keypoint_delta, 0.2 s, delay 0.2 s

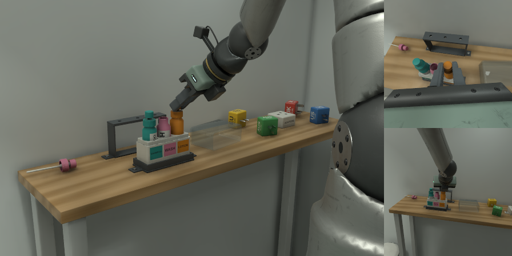R -26 208 910, -61 67 42, 59 3 81, 17. Camera 343, 0 28 96, 100 -1 0

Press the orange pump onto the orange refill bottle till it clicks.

R500507500504501506495501493
